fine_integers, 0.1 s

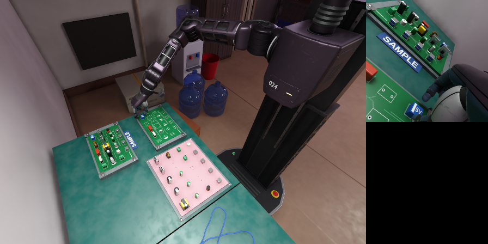R 498 -405 36, -1 -2 -100, 100 -3 -1, 13, tips 13 21 104, 13 56 105, 6 37 57, -8 35 50, -18 34 45. Base. Camera 682 225 640, -39 -57 -73, -83 56 1
49839,-40467,3592,22458,21812,-309,1292,1319,2102,10422,1303,5632,10547,555,3676,5653,-803,3522,4968,-1847,3421,4483,0,0,0

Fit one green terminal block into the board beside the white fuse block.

49543,-38738,5340,20797,23392,-285,1432,1318,1992,10411,1315,5883,10545,554,3534,5996,-806,3417,5284,-1789,3263,4740,-12,8,1
